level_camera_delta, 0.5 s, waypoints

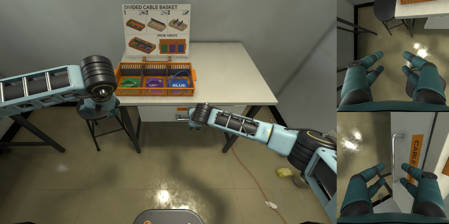R 124 610 434, 1 85 52, 0 -52 85, 34, tips 19 -24 131, 19 25 131, -19 24 131, -19 -25 131. L -236 403 328, -38 88 29, 93 36 11, 40, tips 19 28 132, 19 -28 131, -19 -29 132, -19 29 132. Base. Head 0 52. Camera 1324, 0 79 62, 100 0 0

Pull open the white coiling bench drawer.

R500518510501500501489t500503500i500496501m500497501r500504501 L500500500500500500496t500498500i500501500m500502499r500497499 B499500500 E500500
